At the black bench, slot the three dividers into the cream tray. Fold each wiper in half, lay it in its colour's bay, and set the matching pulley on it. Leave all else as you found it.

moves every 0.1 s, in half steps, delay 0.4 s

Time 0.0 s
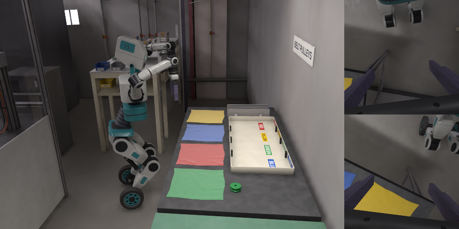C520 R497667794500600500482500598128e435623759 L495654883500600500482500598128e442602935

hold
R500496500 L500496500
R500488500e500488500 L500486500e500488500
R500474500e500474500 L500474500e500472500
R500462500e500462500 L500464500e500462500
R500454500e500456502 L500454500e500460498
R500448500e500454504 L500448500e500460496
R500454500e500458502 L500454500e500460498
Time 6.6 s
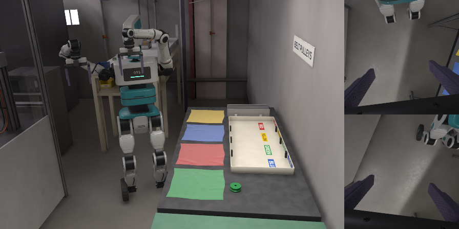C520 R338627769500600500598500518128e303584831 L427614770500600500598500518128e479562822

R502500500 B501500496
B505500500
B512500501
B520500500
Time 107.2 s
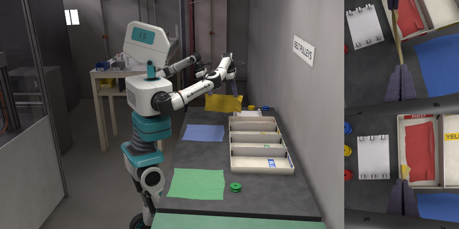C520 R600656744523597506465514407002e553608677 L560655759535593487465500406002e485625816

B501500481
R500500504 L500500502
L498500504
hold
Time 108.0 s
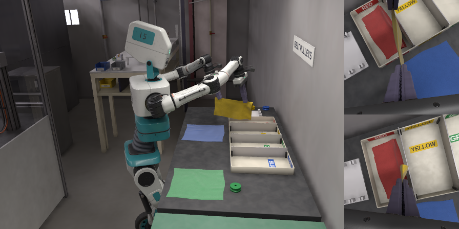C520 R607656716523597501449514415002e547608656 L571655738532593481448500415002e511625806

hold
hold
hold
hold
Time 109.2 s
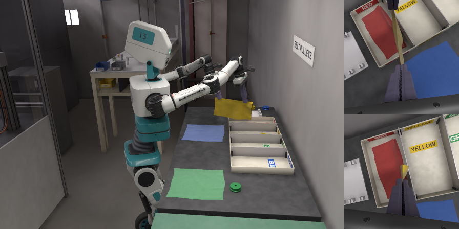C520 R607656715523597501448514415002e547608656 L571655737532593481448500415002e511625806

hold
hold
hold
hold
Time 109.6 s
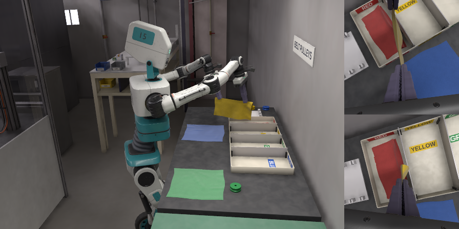C520 R607656715523597501448514415002e547608656 L571655737532593481448500415002e511625806

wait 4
R521500485504492494500 L514500473500492498500
R542500471509484491500 L529500448500482496500
R548500463513480491500 L536498438500480494500
R546500467513482491500 L534498442500482494500
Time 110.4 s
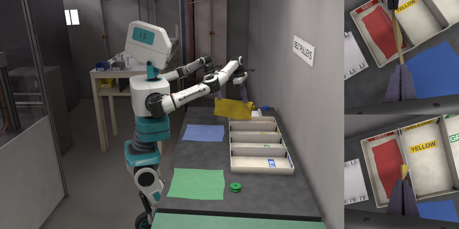C520 R607656715523597501448514415002e547608656 L571655737532593481448500415002e511625806

R542500473513484489500 L531498448500482494500
R540500475513484491500 L531498452500484494500
R538498474510486493500 L529500454500486496500
R535500478510488493500 L529500458498486496500
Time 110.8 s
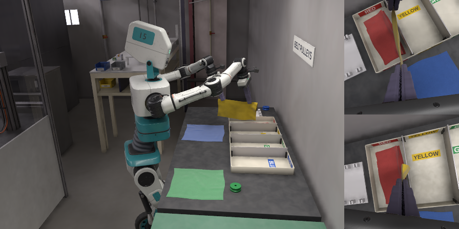C520 R614656710528596509458521412002e549609648 L576655728536592484457501410002e516623798

R533500482510488493500 L528500466500486496500
R531500484510490495500 L526498470500488496500
R529500488508492497500 L524498473500490498500
R527500492508492497500 L523500477500492498500
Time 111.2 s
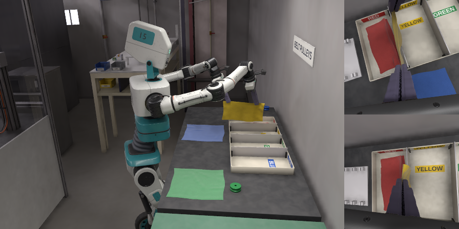C520 R623655704532592521470531410002e551612638 L583655717540591489468503405002e522621786

R526504494508492497500 L523504481500494498500
R526510494508494499500 L523510483500494500500
R524518496508494499500 L521518485500494500500
R522524497506494498500 L521524489500494498500
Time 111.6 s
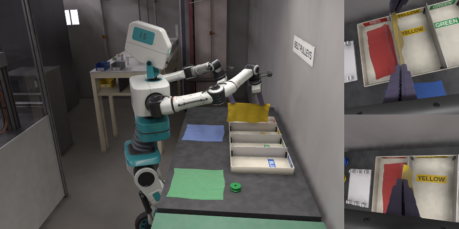C520 R630656701534589530479539410002e551615634 L588655710543590493478504403002e525619777

R516528497506496498500 L516528493
R512530499 L508530495498498500500
R506532498 L504532496
R502534500 L502534500
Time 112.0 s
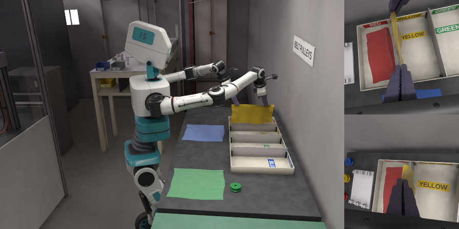C520 R635658699533587538484544412002e552618635 L593657706543590496482504402002e527619770

R500538500 L500538500
R500538500 L498538500
R500524500 L498522500
L500508500
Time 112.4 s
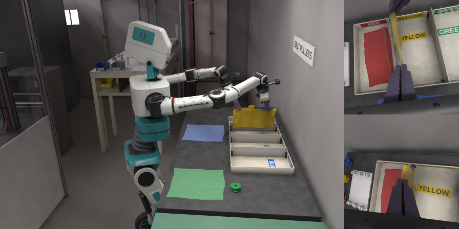C520 R638664699533585541486547413002e552622635 L596664705544590496484503401002e527622769

hold
hold
hold
hold
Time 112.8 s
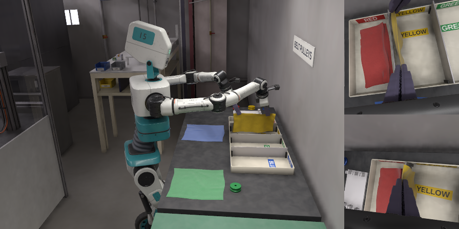C520 R638671699533585540486547413002e552625633 L596671705544590496484503401002e527626770

R500500500
hold
R500510494 L498508496
R499522488498500500500 L499520488
R499528482496500502500 L497528482
R499528480494500502500 L497530480
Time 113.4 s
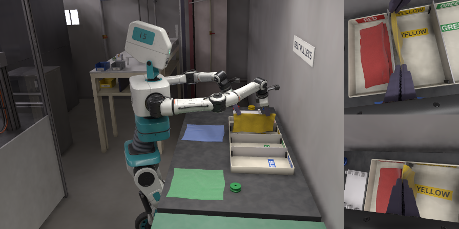C520 R638671699533585540486547413002e552625633 L596671705544590496484503401002e527626770

R498530476492500501500 L497530478
R498530474492500499500 L498530474
R498530474492500501500 L496530472
R496530474492500501500 L496530474
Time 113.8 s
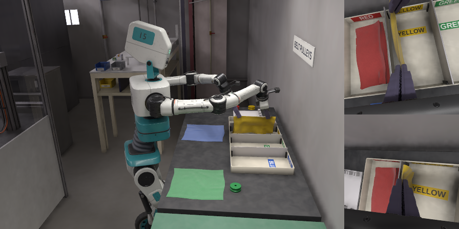C520 R638676696532586539486545412002e552627631 L596675702544590496484503401002e528628769

R496530474490500501500 L496530474500500498500
R498530472488500501500 L496530474500500496500
R496532474486500501500 L496530474
R496532474486500501500 L496530474498500498500
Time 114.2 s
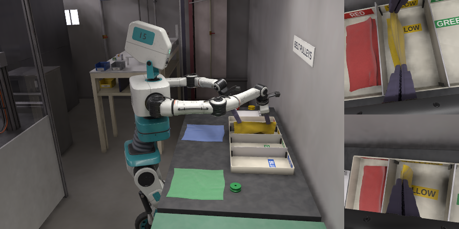C520 R637683690531589533486539409002e552629629 L595682697544590496484503401002e528631765

R496530472486500499500 L496530472498500498500
R496530472486500499500 L494530472500500498500
R498530474486500501500 L496528476500500498500
R497526478488500501500 L497526478
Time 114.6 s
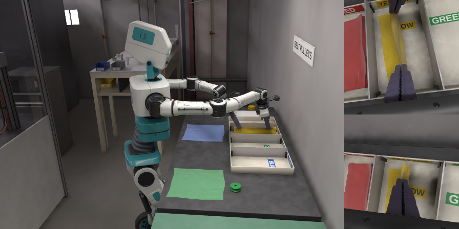C520 R636690684530592525485530406002e552631628 L594689691546589496485504401002e528634760

R497524480490500501500 L497526480
R497524480492502501500 L495524480
R497516486 L497516486
R498506494498500500500
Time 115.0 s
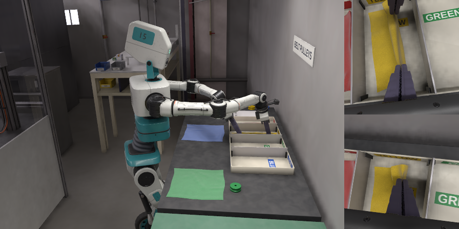C520 R635696678530594516485521403002e552632627 L593695685547588496485504401002e528637756

R500502498
hold
hold
R500500498496500500500 L500498496
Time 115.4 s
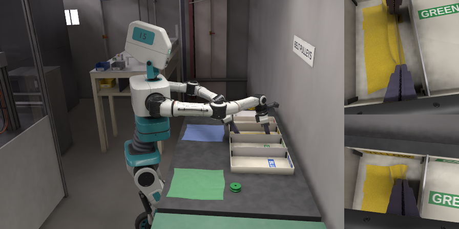C520 R634700675529595511484516403002e551633627 L593700681547588496484504401002e528640752

R500498494490500499500 L498498494498500500500
R501496492488500501500 L499498492
R499496492488500501500 L499498492496500502500
R499498490488500501500 L499498490496500502500
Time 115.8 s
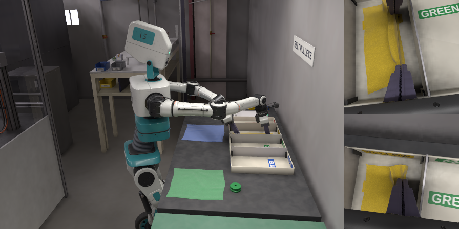C520 R634700675529595510484515402002e551633627 L593700681547588496484503401002e528640752

R499498490488500501500 L499498492
R501498492490500501500 L498498494498500500500
hold
hold
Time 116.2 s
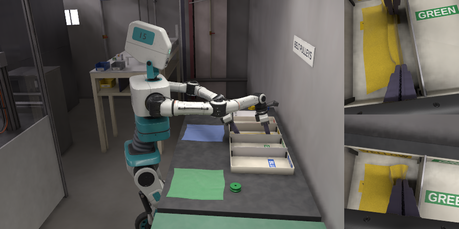C520 R634700673529596502485507401002e552632630 L592699680546588494484501401002e528640751

hold
hold
hold
R500504500
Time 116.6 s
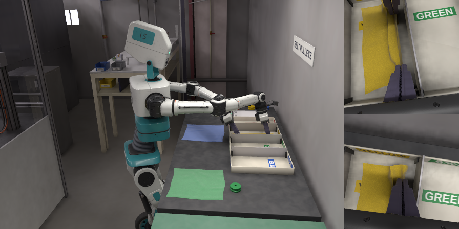C520 R634699672528596497485501401002e552631633 L592699679547588493484500401002e528640751

hold
hold
hold
R502500500500500500516 L500500500500500500516
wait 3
L500500502
